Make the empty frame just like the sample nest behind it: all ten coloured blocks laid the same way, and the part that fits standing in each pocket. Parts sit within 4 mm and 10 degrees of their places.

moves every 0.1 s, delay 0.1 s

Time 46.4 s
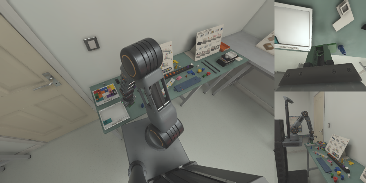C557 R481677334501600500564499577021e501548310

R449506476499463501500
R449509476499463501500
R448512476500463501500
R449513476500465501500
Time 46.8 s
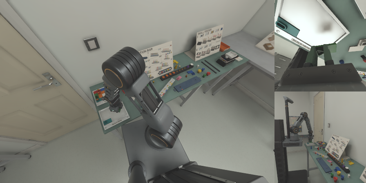C557 R460679324501600499516500599021e489552304

R453513478499467500500
R459512481499471500500
R469510486500477501500
R479507490500484501500
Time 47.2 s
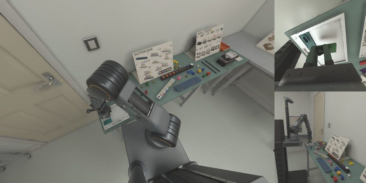C557 R441684315501600499469501595021e477559299

R488505495500491500500
R494502498500496500500
R498501499
hold
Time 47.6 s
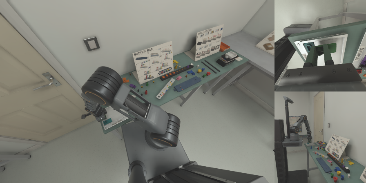C557 R435686312501600500454501589021e474563297

hold
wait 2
R500503500
R499506500
R499508500500500501500
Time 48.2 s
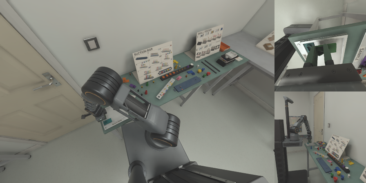C557 R434687312501600500454501589021e473563297

R500507500
R501507500
R500506500
R500505499
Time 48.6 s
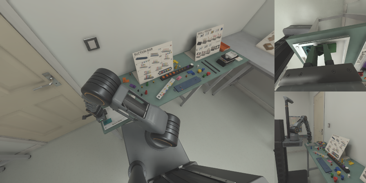C557 R434690312500600500454500589021e472565298

R500503498
R501503497
R500502498
R501502498
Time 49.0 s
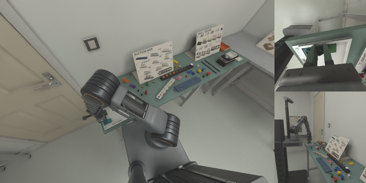C557 R434692311500600500454500589021e471566298

hold
hold
R500501500499500499510
R500500500499500499504
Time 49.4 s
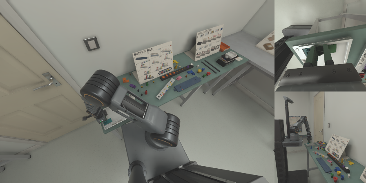C557 R434692311500600500454500589021e471566297

hold
hold
hold
hold
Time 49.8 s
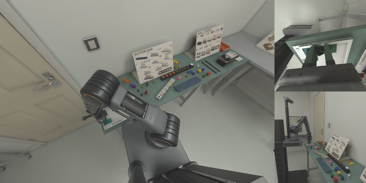C557 R434692311501600500453501589025e471566298

R501499500
hold
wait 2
R500497500
R500492500500500500518
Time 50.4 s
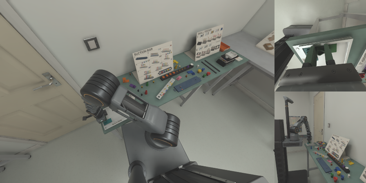C557 R434691311501600500454501589025e471566298

R501485503
R502481507500501500500
R506483517500502500500
R509488527500503500500
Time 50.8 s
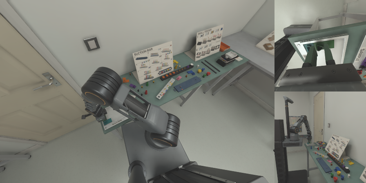C557 R435686312501600500454501589025e474562297

R513495539500504500500
R515498548500505500500
R518500555500505500500
R520500560501506500500
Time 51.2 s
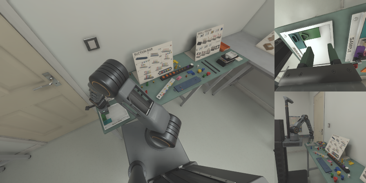C557 R439683327500600499459501591043e479561305

R520500561501506500500
R520500561500506500500
R520500562500506500500
R521501562501507500500
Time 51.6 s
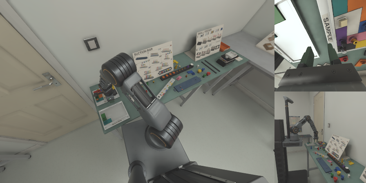C557 R448683352500600499467501594043e485565318

R520501561501507500500
R520500561501506500500
R520501561501506500500
R519503560501506500500
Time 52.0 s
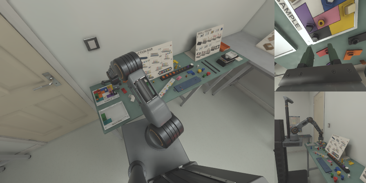C557 R456683378500600499476501597043e491572331

R517504555500506499500
R516505549500505499500
R512505537501504500500
R508504526
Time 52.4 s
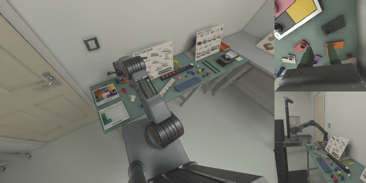C557 R464685401500600499484501599043e496585341

R504502514501501500500
R502502507
R500501502
hold
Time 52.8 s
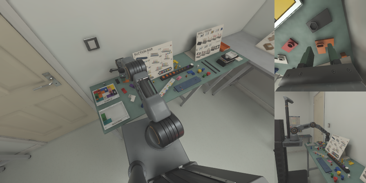C557 R466686409500600500486500599043e498592344

hold
hold
hold
R500503499
R501506498
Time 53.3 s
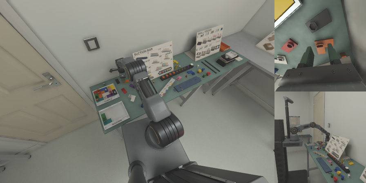C557 R466686409500600500486500599043e498592344

R501510498
R500512499
R500514500
R500513500
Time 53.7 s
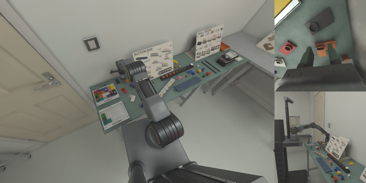C557 R466690408500600500486500599043e497594344

R500509500
R500506500
hold
hold
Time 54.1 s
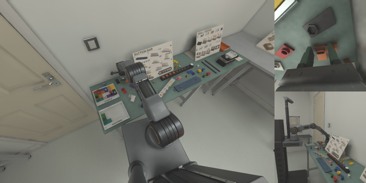C557 R466694408500600500486500599043e497597345

R500500500500501500460
R500500500500501500460
R500500500500500500460
hold
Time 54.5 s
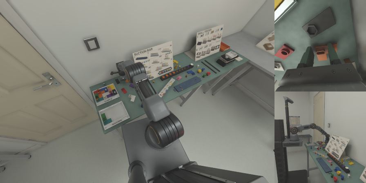C557 R466694408500600500487500599040e497597345

R500500500500500500464
hold
hold
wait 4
R500497499
